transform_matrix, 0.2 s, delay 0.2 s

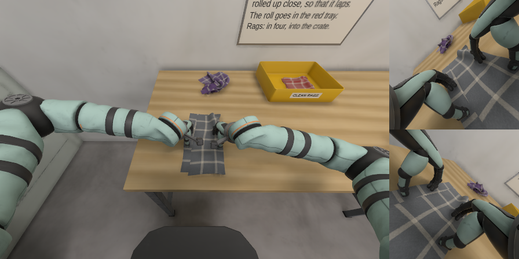R 473 -87 14, 1 13 -99, 99 12 2, 50, tips 12 8 104, 18 71 106, 3 71 105. L 481 21 14, -1 -13 -99, -99 12 -1, 50, tips 13 -8 104, 18 -70 105, 4 -70 105. Base. Head 0 42. Camera 163 0 471, 62 0 -79, 0 -100 0
right matrix: -0.122 0.992 0.009 0.473 0.985 0.120 0.127 -0.087 0.125 0.024 -0.992 0.014; gripper: 0.050; thumb: 0.012 0.008 0.104; index: 0.018 0.071 0.106; middle: 0.003 0.071 0.105
left matrix: -0.122 -0.992 -0.005 0.481 -0.985 0.122 -0.125 0.021 0.125 -0.010 -0.992 0.014; gripper: 0.050; thumb: 0.013 -0.008 0.104; index: 0.018 -0.070 0.105; middle: 0.004 -0.070 0.105
base: 0.000 0.000 0.000
head: 0.001 0.734

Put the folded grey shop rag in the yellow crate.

right matrix: -0.122 0.993 0.007 0.473 0.985 0.120 0.128 -0.087 0.126 0.022 -0.992 0.011; gripper: 0.037; thumb: 0.012 0.014 0.104; index: 0.018 0.063 0.106; middle: 0.003 0.064 0.105
left matrix: -0.121 -0.993 -0.010 0.481 -0.985 0.121 -0.125 0.021 0.125 -0.006 -0.992 0.012; gripper: 0.036; thumb: 0.013 -0.015 0.104; index: 0.018 -0.062 0.105; middle: 0.004 -0.063 0.105
head: 0.001 0.732
